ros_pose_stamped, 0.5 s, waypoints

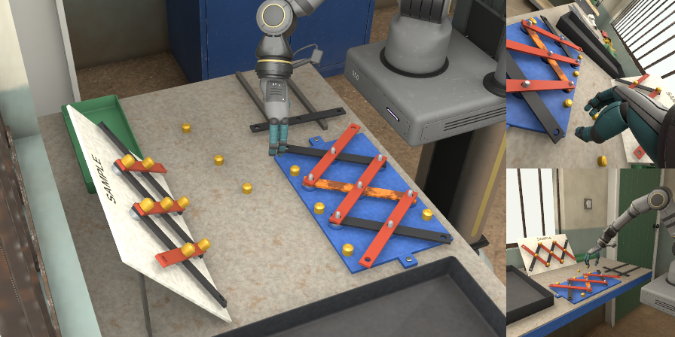R 482 189 56, 5 2 -100, 42 91 4, 31, tips 13 18 105, 20 61 105, 5 61 105. Base. Camera 907 1035 830, -31 -68 -66, -92 40 2
pose: {position: {x: 0.4818, y: 0.1892, z: 0.0561}, orientation: {x: 0.214, y: 0.976, z: 0.017, w: 0.023}}
gripper: {position: 0.0306}
thumb: {thumb_x: 0.0128, thumb_y: 0.0179, thumb_z: 0.1046}
index: {index_x: 0.0199, index_y: 0.0612, index_z: 0.1055}
middle: {middle_x: 0.0052, middle_y: 0.0611, middle_z: 0.1053}
base: {forward: 0.0000, left: 0.0000, turn_left: 0.000}

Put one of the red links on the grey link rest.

pose: {position: {x: 0.4288, y: 0.2171, z: 0.0531}, orientation: {x: -0.107, y: 0.994, z: 0.025, w: 0.028}}
gripper: {position: 0.0304}
thumb: {thumb_x: 0.0127, thumb_y: 0.0177, thumb_z: 0.1046}
index: {index_x: 0.0198, index_y: 0.0614, index_z: 0.1047}
middle: {middle_x: 0.0052, middle_y: 0.0608, middle_z: 0.1054}
base: {forward: 0.0000, left: 0.0001, turn_left: 0.000}
